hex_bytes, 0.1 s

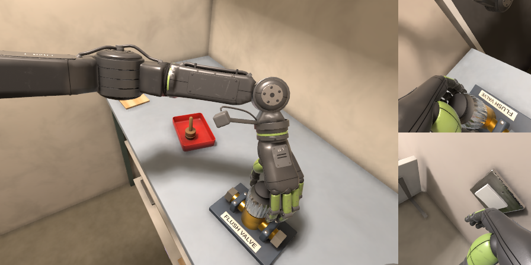R 285 148 102, 61 7 79, 78 -24 -58, 96, tips 15 -12 123, 21 106 124, 4 106 125, -13 107 122, -28 104 102. L 161 432 269, 0 100 0, -28 0 96, 69, tips 15 -5 124, 21 -90 126, 4 -87 126, -13 -84 122, -27 -85 110. Camera 1359, 4 67 74, 100 -6 0

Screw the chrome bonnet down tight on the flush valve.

8067F77FE8008008000008008008008008008008008008008008008008008008008058057F780D7FF62A4928017EF800800800800800800800800800800800800800
